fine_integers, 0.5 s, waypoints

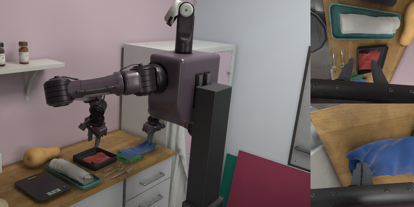R 463 -315 927, 14 -1 -99, 11 99 1, 2. L 416 164 1073, 35 -17 -92, 94 3 35, 40. Base. Camera -739 1156 1708, 60 -75 -27, -77 -64 6
46304,-31528,92689,1695,29947,-36,210,41613,16352,107339,19562,19474,1777,3953,0,0,0

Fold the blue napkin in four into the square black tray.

46189,-31776,91730,1745,29572,38,299,41615,16349,107336,19561,19474,1777,3953,0,-3,-2
